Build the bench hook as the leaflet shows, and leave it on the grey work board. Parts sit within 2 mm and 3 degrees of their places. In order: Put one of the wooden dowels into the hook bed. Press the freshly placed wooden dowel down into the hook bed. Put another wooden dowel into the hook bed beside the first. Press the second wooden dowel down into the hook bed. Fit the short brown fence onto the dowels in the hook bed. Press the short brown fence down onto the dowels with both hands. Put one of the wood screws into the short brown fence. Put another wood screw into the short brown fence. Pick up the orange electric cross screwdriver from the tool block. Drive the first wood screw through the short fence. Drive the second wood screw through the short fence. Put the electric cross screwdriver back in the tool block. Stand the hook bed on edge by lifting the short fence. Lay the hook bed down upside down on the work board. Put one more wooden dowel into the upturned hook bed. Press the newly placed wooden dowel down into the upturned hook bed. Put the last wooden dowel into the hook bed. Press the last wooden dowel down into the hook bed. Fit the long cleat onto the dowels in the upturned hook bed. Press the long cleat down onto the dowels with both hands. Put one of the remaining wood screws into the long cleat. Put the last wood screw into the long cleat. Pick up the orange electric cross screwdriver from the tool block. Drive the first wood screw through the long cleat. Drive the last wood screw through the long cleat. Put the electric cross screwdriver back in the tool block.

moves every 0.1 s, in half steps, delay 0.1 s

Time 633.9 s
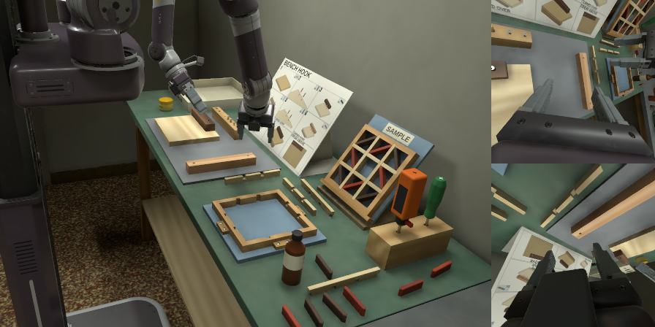C527 R516631544506587549401499513075e490517497 L476624579562572469506456411075e438514596

hold
hold
hold
hold
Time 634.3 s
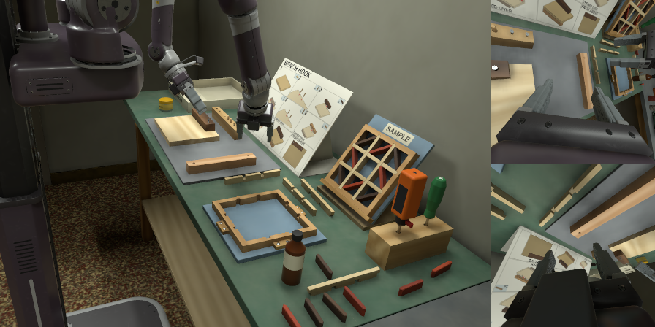C527 R516631545506587548401500513075e490517497 L475624580562572468506455411075e438514596

hold
hold
R500498497500502500500
R512494492502512501500
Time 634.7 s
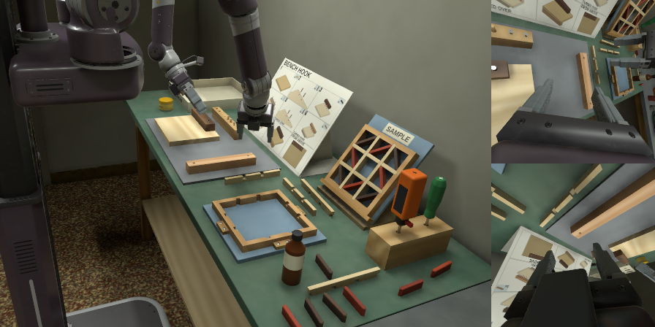C527 R516631544506587548401499513075e490517497 L475624580562572469506455411075e438514596

R538486480502532504500
R569478462502556510500
R595470442505580515500
R612464415508602518500
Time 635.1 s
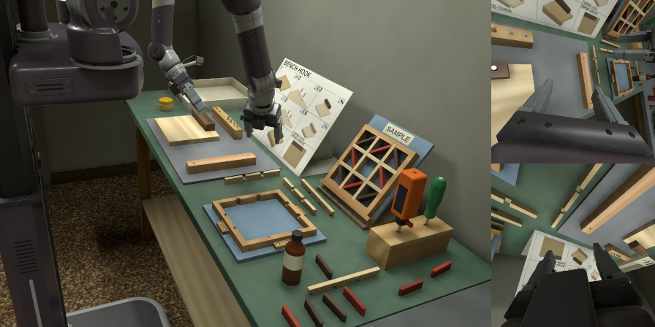C527 R525628540514587547407495537075e492515494 L475624580562572468506455411075e438514596

R620458387513624522500
R617452358518642526500
R600448333525654529500
R575448320531662532500
